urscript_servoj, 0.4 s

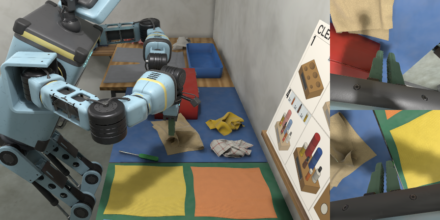R joints 117 46 -86 108 -91 93 -111, 493 -218 135, 0 -1 -100, -14 -99 1, 7. L joints 124 11 -98 99 -83 98 10, 425 34 120, -7 26 -96, -98 -22 2, 10. Torso joints 384. Base. Camera 473 -1208 769, 0 87 -48, 100 0 0
servoj([2.0358, 0.8053, -1.4994, 1.8771, -1.5822, 1.6293, -1.9303]) # right
rq_move(239) # right
servoj([2.1572, 0.1860, -1.7058, 1.7307, -1.4410, 1.7029, 0.1824]) # left
rq_move(233) # left
set_torso([0.384])
set_base([0.000, 0.000, 0.0000])

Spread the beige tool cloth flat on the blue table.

servoj([1.9469, 0.7237, -1.5478, 1.8701, -1.6883, 1.5460, -2.1134]) # right
rq_move(236) # right
servoj([2.0962, 0.1901, -1.7783, 1.7222, -1.4892, 1.6919, 0.2157]) # left
rq_move(240) # left
